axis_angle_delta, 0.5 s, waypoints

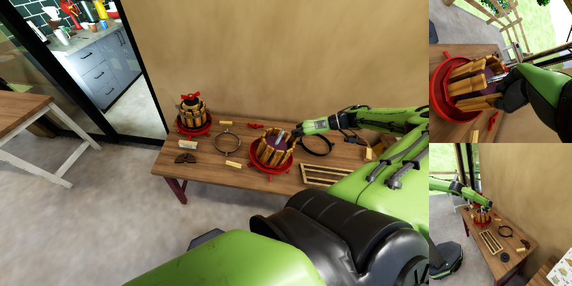R 384 -581 224, 49 -4 -87, 24 96 10, 5, tips 15 35 124, 25 54 126, 6 57 125, -11 43 56. Base. Head -23 53. Camera 119 -30 756, 56 -24 -80, -39 -92 0

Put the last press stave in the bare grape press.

position: 0.1 0.5 -0.8; rotation: 0.34 0.21 -0.92 2.9; gripper: 0.0; thumb: 0.2 1.3 -0.4; index: -0.3 -0.7 -0.2; middle: 0.0 -0.5 -0.2; ring: 0.0 0.0 0.0
head: 0.1 0.0
